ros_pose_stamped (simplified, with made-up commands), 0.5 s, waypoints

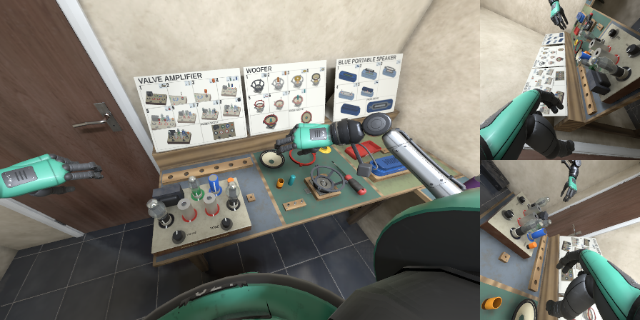R 412 -273 238, 50 9 -86, 20 96 21, 60, tips 15 9 124, 24 84 125, 6 84 125, -10 40 66, -22 39 59. L 437 327 242, 53 -7 -85, -26 94 -24, 60, tips 15 -9 125, 23 -84 125, 7 -84 125, -10 -40 66, -21 -38 59. Base. Head -14 46. Camera 89 -20 602, 66 -17 -73, -25 -97 1
right_pose: {position: {x: 0.4115, y: -0.2734, z: 0.2380}, orientation: {x: 0.123, y: 0.957, z: 0.079, w: 0.249}}
right_gripper: {position: 0.0599}
right_thumb: {thumb_x: 0.0146, thumb_y: 0.0094, thumb_z: 0.1241}
right_index: {index_x: 0.0242, index_y: 0.0844, index_z: 0.1248}
right_middle: {middle_x: 0.0060, middle_y: 0.0841, middle_z: 0.1251}
right_ring: {ring_x: -0.0098, ring_y: 0.0404, ring_z: 0.0659}
right_little: {little_x: -0.0215, little_y: 0.0393, little_z: 0.0595}
left_pose: {position: {x: 0.4374, y: 0.3270, z: 0.2417}, orientation: {x: -0.160, y: 0.947, z: -0.082, w: 0.265}}
left_gripper: {position: 0.0599}
left_thumb: {thumb_x: 0.0151, thumb_y: -0.0090, thumb_z: 0.1246}
left_index: {index_x: 0.0234, index_y: -0.0840, index_z: 0.1254}
left_middle: {middle_x: 0.0066, middle_y: -0.0839, middle_z: 0.1250}
left_ring: {ring_x: -0.0097, ring_y: -0.0402, ring_z: 0.0659}
left_little: {little_x: -0.0212, little_y: -0.0385, little_z: 0.0591}
base: {forward: 0.0000, left: 0.0000, turn_left: 0.000}
head: {pan: -0.249, tilt: 0.800}

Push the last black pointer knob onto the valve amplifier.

right_pose: {position: {x: 0.4327, y: -0.2928, z: 0.2425}, orientation: {x: 0.155, y: 0.948, z: 0.083, w: 0.264}}
right_gripper: {position: 0.0600}
right_thumb: {thumb_x: 0.0146, thumb_y: 0.0096, thumb_z: 0.1245}
right_index: {index_x: 0.0241, index_y: 0.0839, index_z: 0.1253}
right_middle: {middle_x: 0.0060, middle_y: 0.0837, middle_z: 0.1253}
right_ring: {ring_x: -0.0098, ring_y: 0.0406, ring_z: 0.0656}
right_little: {little_x: -0.0214, little_y: 0.0393, little_z: 0.0595}
left_pose: {position: {x: 0.4372, y: 0.3274, z: 0.2416}, orientation: {x: -0.160, y: 0.947, z: -0.082, w: 0.265}}
left_gripper: {position: 0.0597}
left_thumb: {thumb_x: 0.0153, thumb_y: -0.0092, thumb_z: 0.1246}
left_index: {index_x: 0.0235, index_y: -0.0838, index_z: 0.1254}
left_middle: {middle_x: 0.0061, middle_y: -0.0843, middle_z: 0.1250}
left_ring: {ring_x: -0.0097, ring_y: -0.0401, ring_z: 0.0658}
left_little: {little_x: -0.0206, little_y: -0.0386, little_z: 0.0585}
head: {pan: -0.250, tilt: 0.798}
